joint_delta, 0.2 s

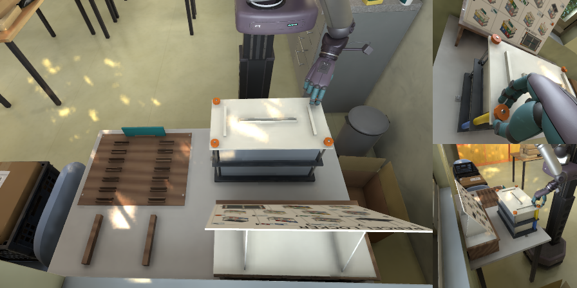R joints -9 63 44 129 72 -74 -15, 337 181 252, 0 0 -100, 88 -47 0, 28, tips 15 25 124, 24 69 125, 6 67 125, -10 40 66, -21 39 60. Torso joints 924. Base. Camera 999 -123 917, -57 -6 -82, -3 100 -6

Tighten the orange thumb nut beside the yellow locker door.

R497505509483540488517493t500503500i500496500m500495500r500500500l500500499 B500500500
